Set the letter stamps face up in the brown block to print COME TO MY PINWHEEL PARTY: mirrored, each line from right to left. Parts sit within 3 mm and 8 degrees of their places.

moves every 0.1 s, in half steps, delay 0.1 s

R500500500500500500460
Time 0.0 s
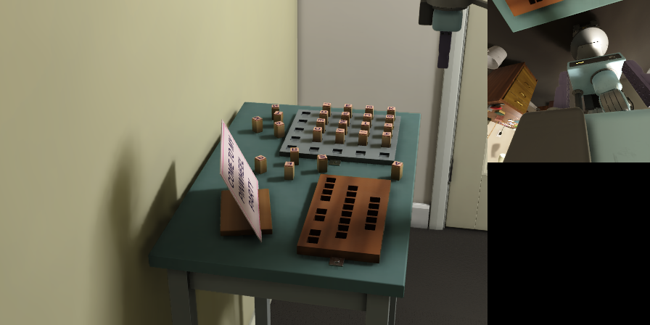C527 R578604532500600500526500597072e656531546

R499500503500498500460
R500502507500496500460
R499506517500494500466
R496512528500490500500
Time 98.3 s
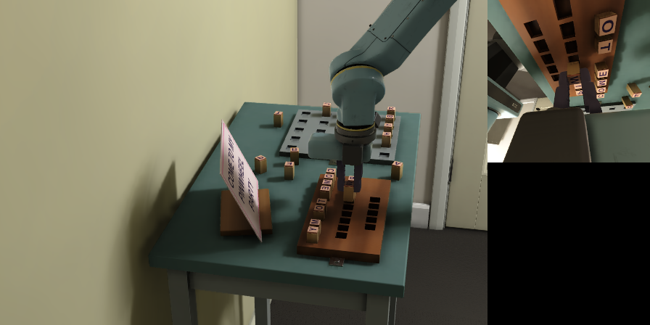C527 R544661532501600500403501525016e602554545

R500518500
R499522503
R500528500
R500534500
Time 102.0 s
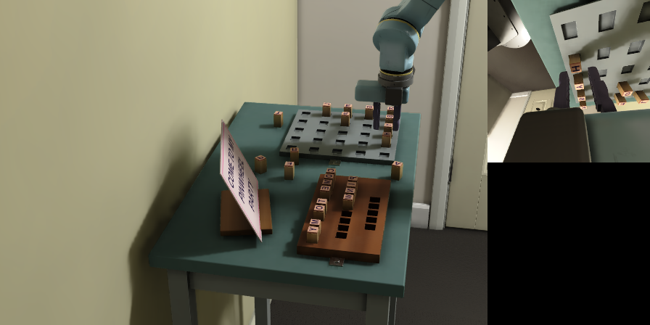C527 R573661594500600500403500525027e621546576

R500524500e483510499
R499528498
R497524499501500502484
R498514501
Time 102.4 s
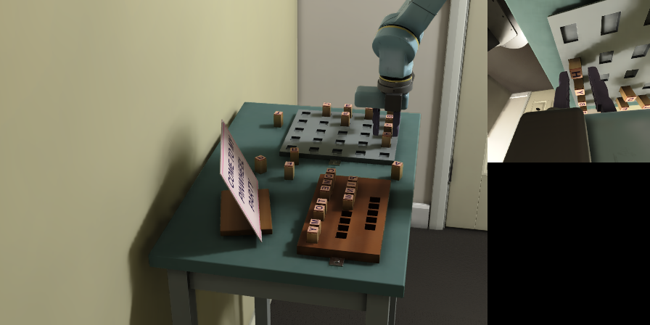C527 R572664594500600500403500524027e618548576

R498506501
R497502499
hold
hold
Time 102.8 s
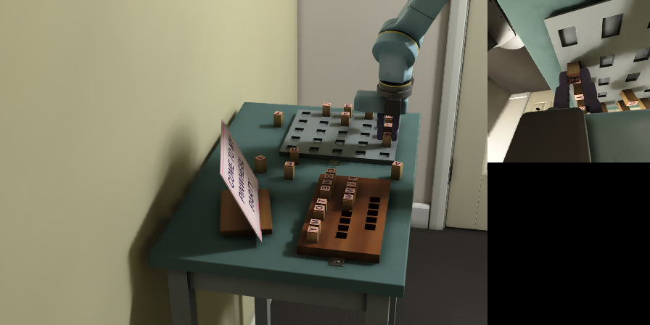C527 R572666594500600500403500525016e617549577

R500502500500500500490
hold
hold
R500486500
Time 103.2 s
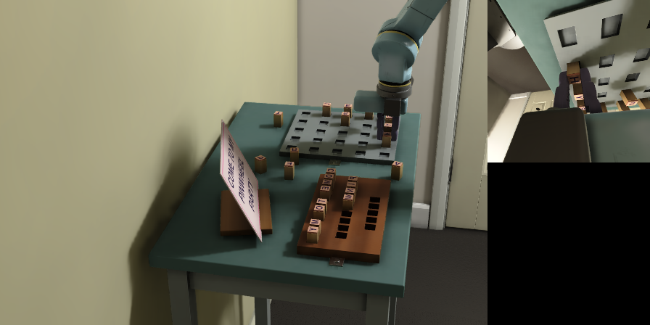C527 R572666594500600500403500525016e617549577

R499470498
R497460495
R496460489
R489468474
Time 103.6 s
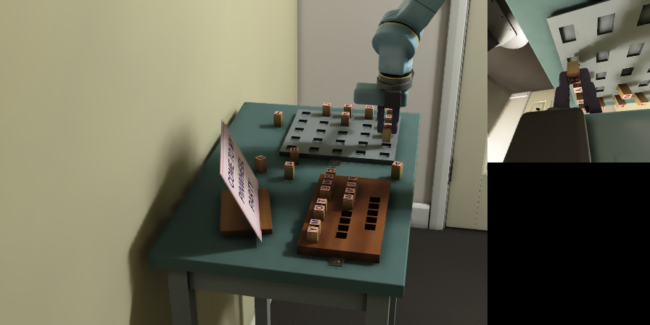C527 R572661594500600500403499525016e620546575

R482474457
R473486439
R467496424
R462500413
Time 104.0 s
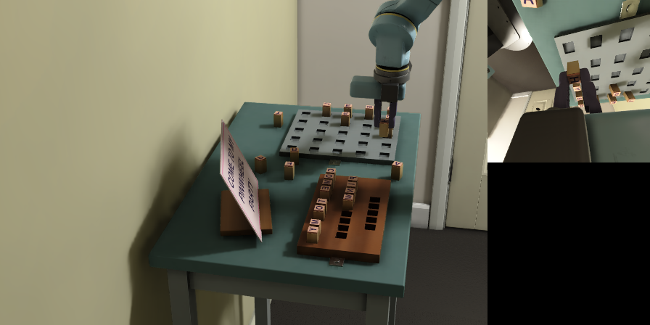C527 R568655585500600500403500525016e622544569

R460500405
R459500403
R458502402
R459500403
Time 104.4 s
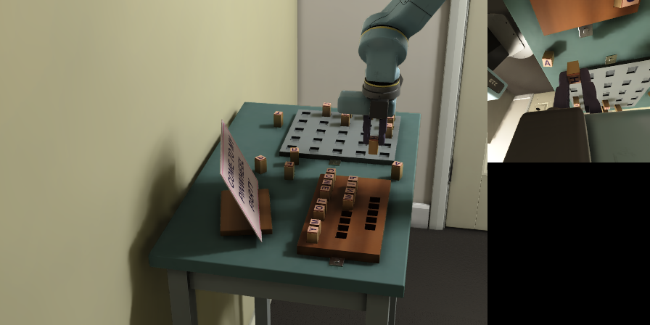C527 R559655565500600500403500525016e616545561

R460500405
R460500405
R460500410
R465500421
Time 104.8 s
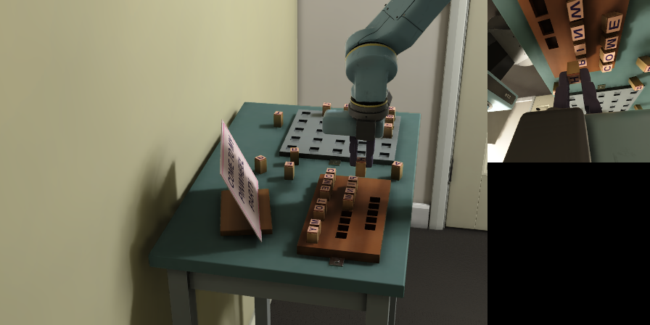C527 R550655544500600500403500525016e610549551

R471500431
R478502448
R486504464
R491508482
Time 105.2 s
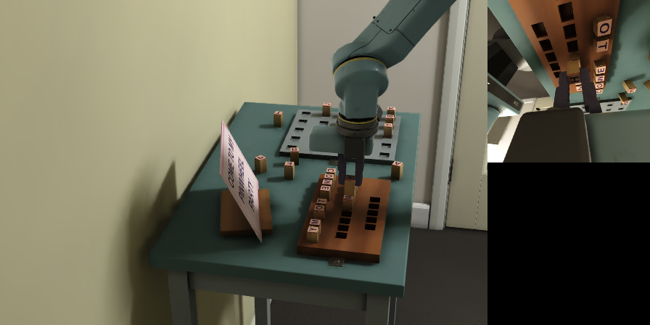C527 R544655530500600500403500525016e605552544

R498510492499500498500
R499506498
hold
hold
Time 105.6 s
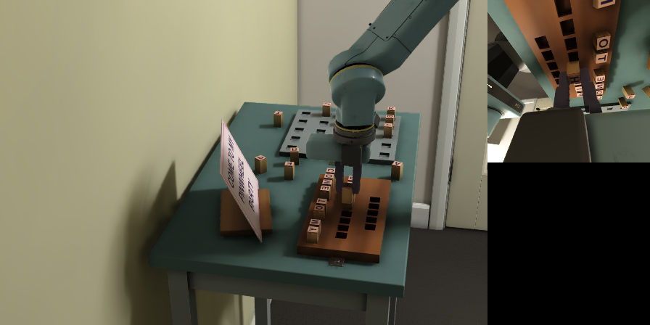C527 R542657527500600500403500525016e603554543

R500516500
R500530500
R500530500
R500522500
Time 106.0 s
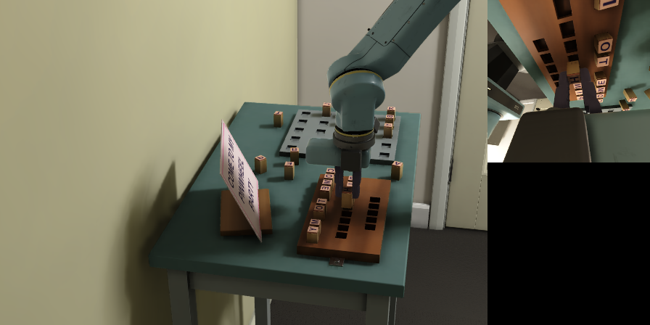C527 R542659526500600500403500525016e602555543

R500518500e492508491
R500520500
R500528500
R501536502
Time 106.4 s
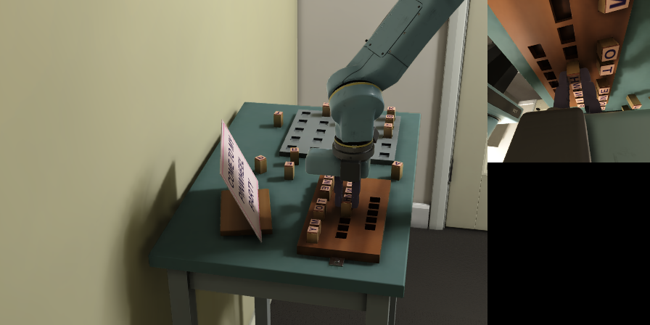C527 R542664526500600500403500525016e600557541

R500518500
R503502501
R503500501
hold
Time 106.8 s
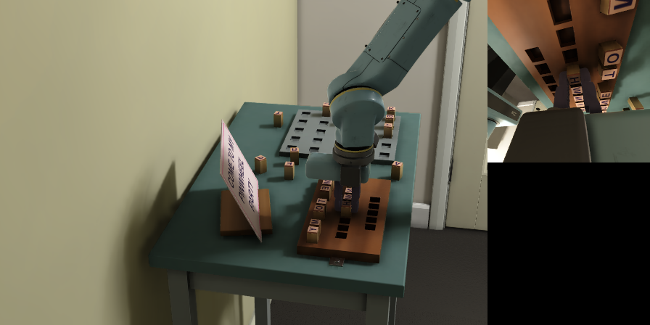C527 R542667526500600500403500525016e599558541

hold
R503500501499500498511
hold
R500498500
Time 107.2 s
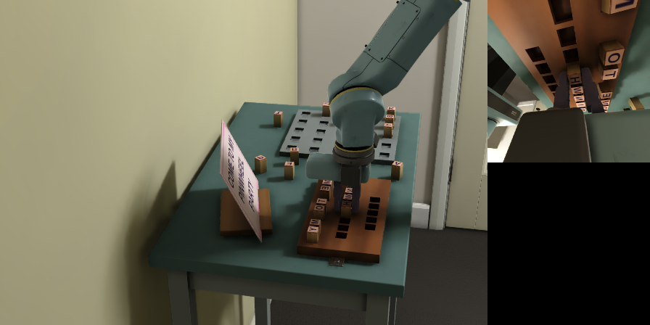C527 R543667527500600499403500525023e599558541

hold
R500494500
R503484498
R504476500500502500500
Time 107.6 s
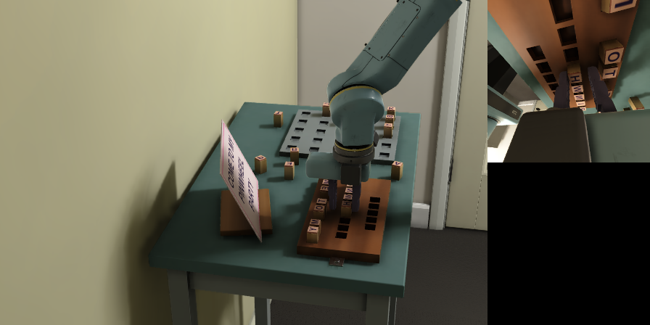C527 R543666527500600499403501525027e599558542

R503472505502506499500
R501476518502514499500
R504486530500524500500
R506498550500532500500
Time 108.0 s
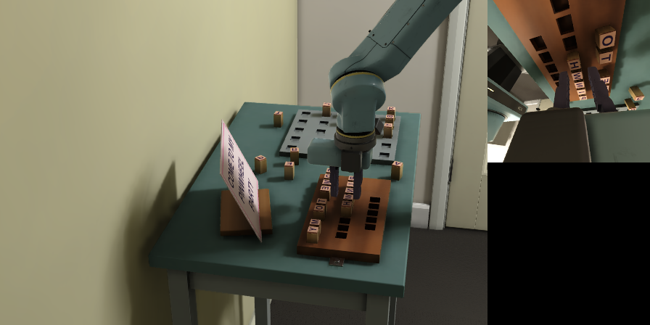C527 R543660529501600500405501532027e602555542

R507502566500536500500
R508500579500538500500
R510498594500538500500
R511500601500538500500
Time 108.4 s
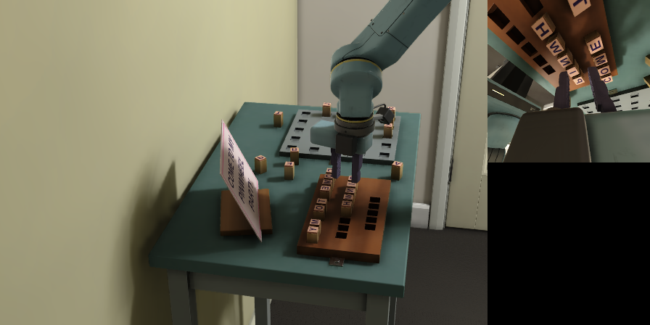C527 R545660541500600500416500554027e604553547

R512502602500538500500
R512500602500538500500
R511500605500538500500
R510500603502538499500
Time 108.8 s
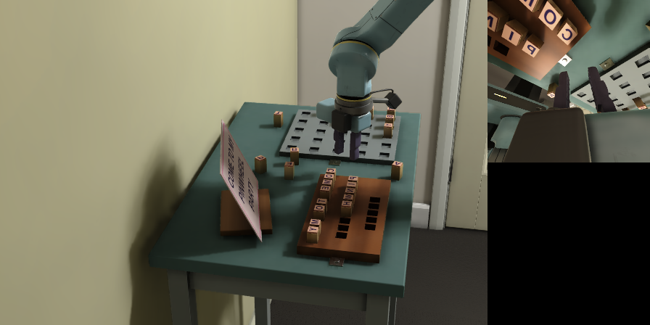C527 R547660564500600499434501575027e606552556

R510500603502538499500
R509500602501538502500
R510502603501538502500
R510502603500538500500e494514536
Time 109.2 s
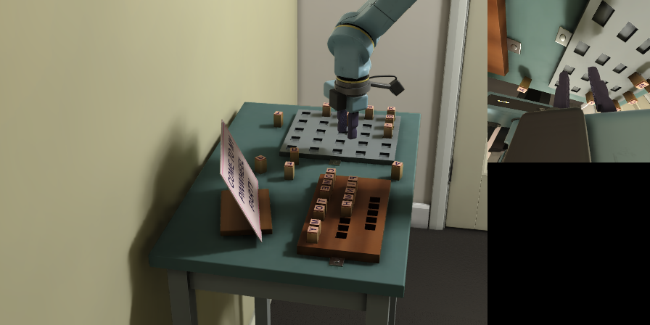C527 R550660589500600500462500592027e606553565

R510500606500538500500
R510500603500538500500
R510500603500538500500
R509500593502538499500
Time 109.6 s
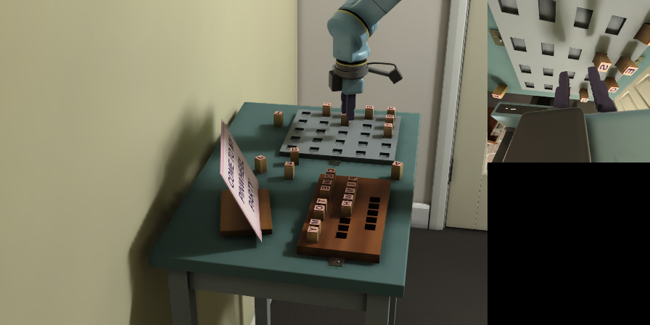C527 R552660609500600500486500599027e605557574

R506500576502538499500
R506500561500536500500
R504500546500530500500
R503500528500522500500
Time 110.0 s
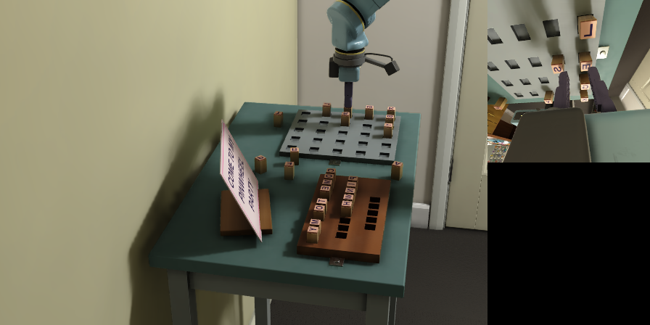C527 R554660626500600500514500599027e603561581

R498502513500510500500
R500502504500504500500
hold
hold
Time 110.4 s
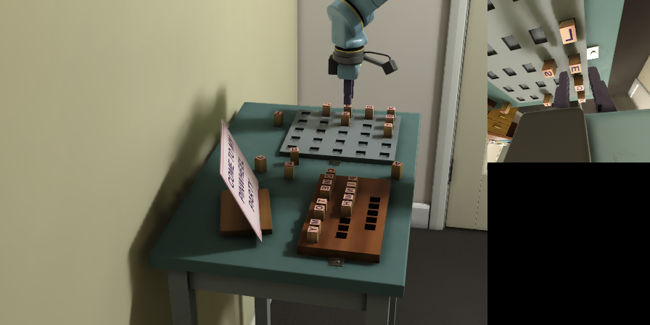C527 R554661630500600500525500597027e602563583

hold
R500512500
R500524500
R498528501
R501522502501500502484
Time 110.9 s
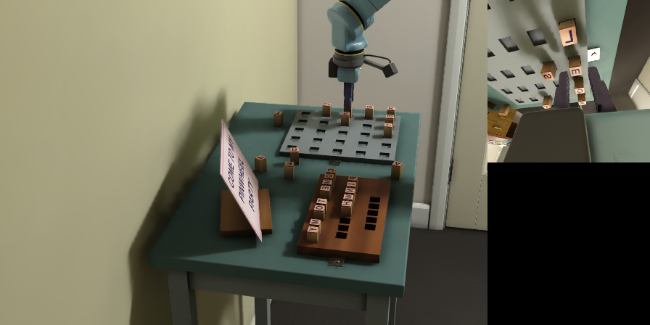C527 R555662630500600500525500597027e601564583

R502512503
R502506503500500500500
hold
hold
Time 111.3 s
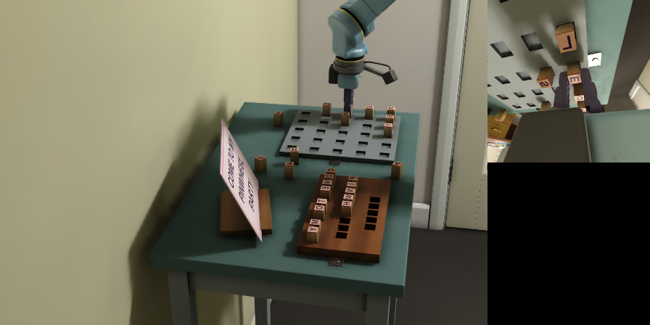C527 R555666631500600500525500597017e601565584

hold
R498502501500500500490
hold
hold
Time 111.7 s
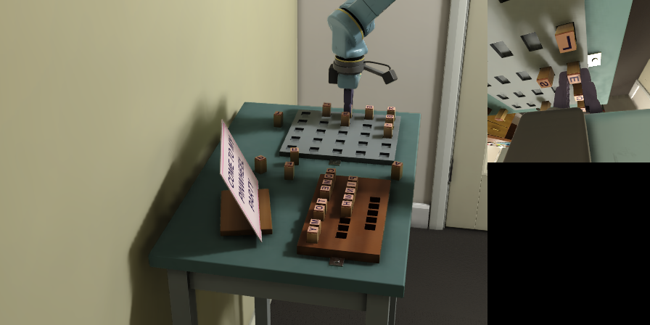C527 R555666631500600500525500597016e600565584

R500502500
R500494500
R500480500
R501464497500502500500
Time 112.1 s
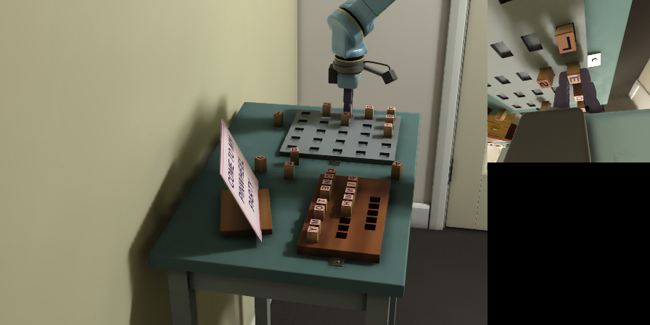C527 R554666631500600500525500597016e601565584

R499458491500506500500
R496462477500514500500
R492470458500524500500
R488480437500532500500
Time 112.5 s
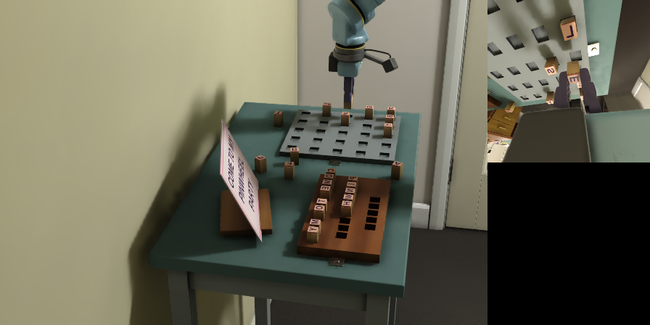C527 R554658629500600500530500595016e603561581

R486492418500536500500
R485498404499538498500
R483500401499538498500
R483500401500538500500e492490423
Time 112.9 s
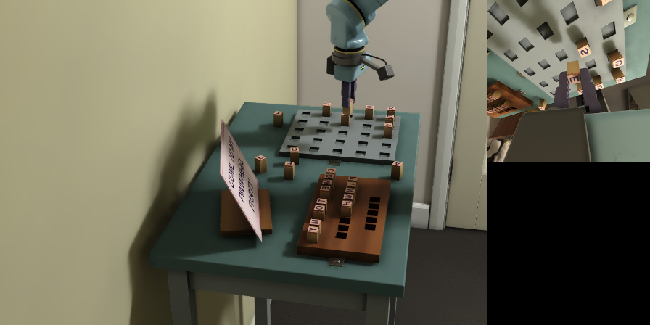C527 R552655614500600500551500586016e603557568

R483500394500538500500
R484500395500538500500
R485500400500538500500
R482500399499538498500
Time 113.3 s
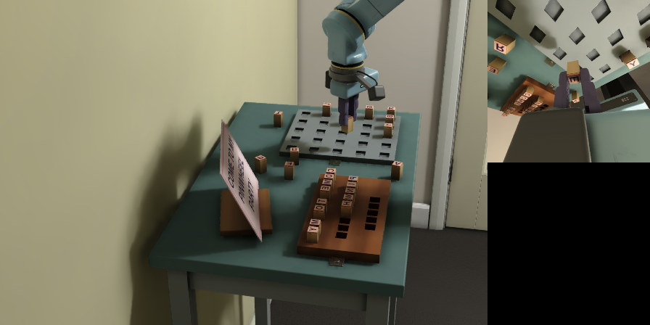C527 R548655592500600501573500568016e602555552

R484500398499538498500
R484500398500538500500
R486500399500538500500
R486502399500538500500
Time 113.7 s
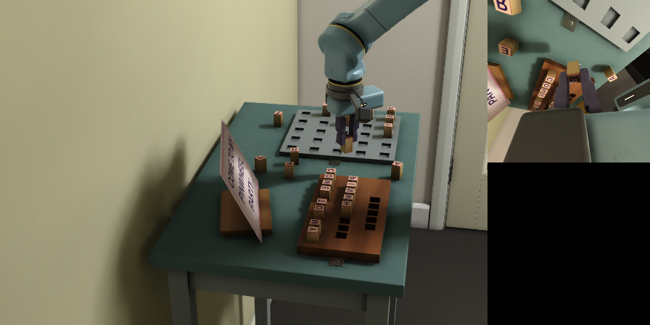C527 R544655567500600501591500541016e602555537

R485502400500538500500
R486500402498538501500
R485500400498536501500
R487500403500538500500
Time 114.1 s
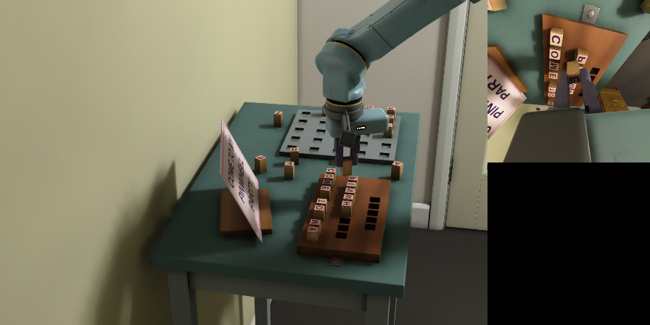C527 R540655545500600501599500513016e604557522

R487500412500538500500e510524434
R490500429500534500500
R493504449500528500500
R494508471500520500500
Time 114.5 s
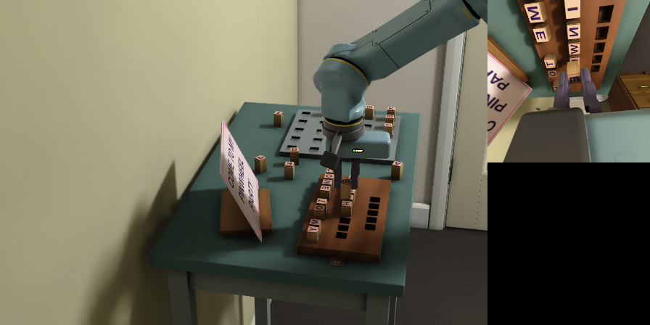C527 R538655526500600501599500485016e606562508

R499510487498510501500
R500508496498504501500
hold
hold
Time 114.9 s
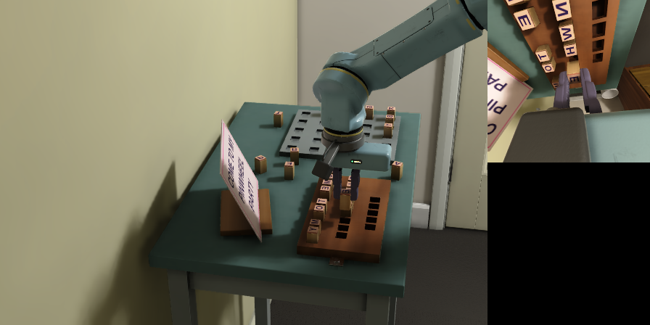C527 R537657522500600500597501476016e606564505

hold
R500516500
R502530499
R502530499
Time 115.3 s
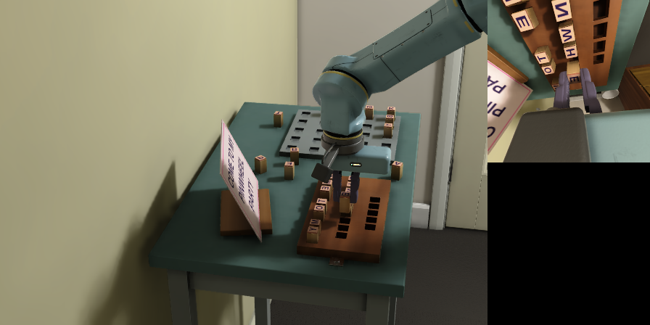C527 R537658522499600500597501475016e605565505

R501520502
R500518500
R500520500
R500530500
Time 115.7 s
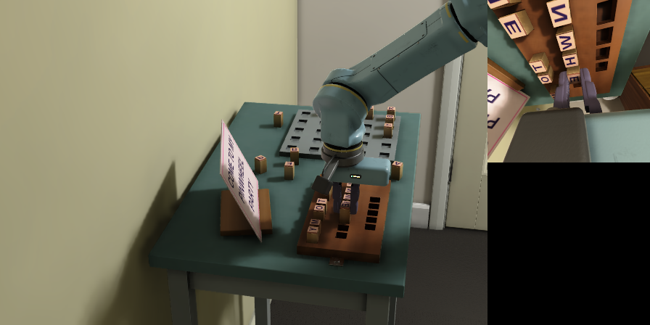C527 R537664522500600500597500475016e603567504

R500536500
R500516500
R501502502
R501500502
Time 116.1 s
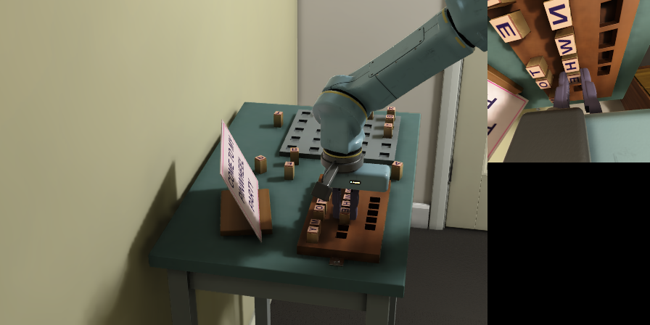C527 R537666522499600500597500475016e602568504

hold
hold
R499500503502500499511
hold
R500500500
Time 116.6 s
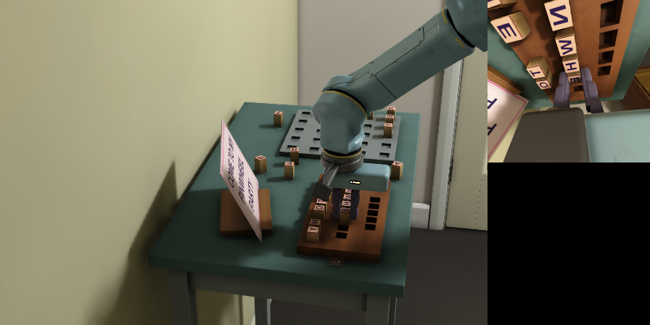C527 R537666522500600500597500475022e602568504

hold
R499494498
R497484502
R494474506500494500500
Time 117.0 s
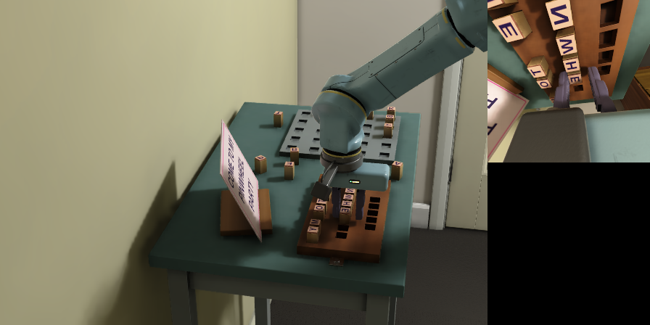C527 R537666522500600501597500475027e602568504

R493470511500486500500
R490476518500472500500
R486490527500456500500
R480498540500446500500
